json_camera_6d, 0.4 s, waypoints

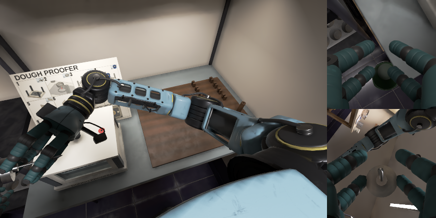R -245 109 271, -32 75 -58, 51 -38 -77, 32, tips 18 -24 131, 19 24 131, -19 26 131, -19 -26 131. L -523 287 497, 9 16 98, 97 21 -12, 16, tips 19 16 131, 19 -16 131, -19 -16 131, -19 16 131. Base. Head -32 52. Camera 659, 0 -62 -78
{"right": {"position": [-0.245, 0.109, 0.271], "rotation": [0.798, 0.546, 0.256, 0.509, -0.381, -0.772], "gripper": 0.032, "thumb": [0.018, -0.024, 0.131], "index": [0.019, 0.024, 0.131], "middle": [-0.019, 0.026, 0.131], "ring": [-0.019, -0.026, 0.131]}, "left": {"position": [-0.523, 0.287, 0.497], "rotation": [0.225, -0.965, 0.137, 0.970, 0.208, -0.125], "gripper": 0.016, "thumb": [0.019, 0.016, 0.131], "index": [0.019, -0.016, 0.131], "middle": [-0.019, -0.016, 0.131], "ring": [-0.019, 0.016, 0.131]}, "base": [0.000, 0.000, 0.000], "head": [-0.551, 0.901]}

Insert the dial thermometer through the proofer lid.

{"right": {"position": [-0.236, 0.061, 0.275], "rotation": [0.806, 0.591, -0.005, 0.438, -0.604, -0.666], "gripper": 0.032, "thumb": [0.018, -0.024, 0.131], "index": [0.019, 0.024, 0.131], "middle": [-0.019, -0.003, 0.120], "ring": [-0.019, 0.003, 0.120]}, "left": {"position": [-0.523, 0.287, 0.497], "rotation": [0.225, -0.965, 0.137, 0.970, 0.208, -0.125], "gripper": 0.016, "thumb": [0.019, 0.016, 0.131], "index": [0.019, -0.016, 0.131], "middle": [-0.019, -0.016, 0.131], "ring": [-0.019, 0.017, 0.131]}, "base": [0.000, 0.000, 0.000], "head": [-0.549, 0.901]}
